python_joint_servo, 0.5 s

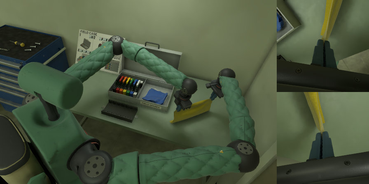R joints 101 45 -98 81 -78 83 58, 923 -313 980, 6 14 -99, 37 91 15, 2. L joints 105 5 -99 94 101 -89 65, 683 -216 980, 6 14 -99, -37 -92 -15, 2. Torso joints 566. Base. Camera -61 -563 1835, 54 50 -68, 70 -72 3
right.servo_j([1.762, 0.788, -1.718, 1.422, -1.367, 1.442, 1.009])
right.gripper.move(0.002)
left.servo_j([1.841, 0.087, -1.721, 1.640, 1.758, -1.561, 1.137])
left.gripper.move(0.002)
torso.move(0.566)
base.move(0.000, 0.000, 0.000)

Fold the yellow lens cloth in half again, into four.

right.servo_j([1.699, 0.883, -1.676, 1.471, -1.336, 1.330, 0.952])
right.gripper.move(0.000)
left.servo_j([1.846, -0.021, -1.776, 1.592, 1.723, -1.618, 1.184])
left.gripper.move(0.000)
